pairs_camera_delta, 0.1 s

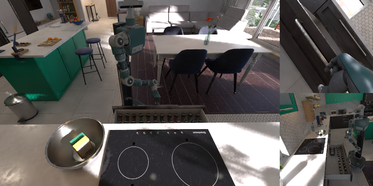R 173 114 1325, -9 96 27, 32 29 -90, 24, tips 15 17 124, 16 69 124, 6 43 74, -10 40 66, -22 39 60. Camera 1554, -1 -77 -64

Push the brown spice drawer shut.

position x=-1 y=+38 z=-42 rotation rx=-0.1 ry=+1.4 rz=-0.8 grip=+7 thumb thumb_x=+0 thumb_y=+0 thumb_z=+0 index index_x=-2 index_y=+15 index_z=+1 middle middle_x=+0 middle_y=+0 middle_z=+0 ring ring_x=+0 ring_y=+0 ring_z=+0 little little_x=+0 little_y=+0 little_z=+0
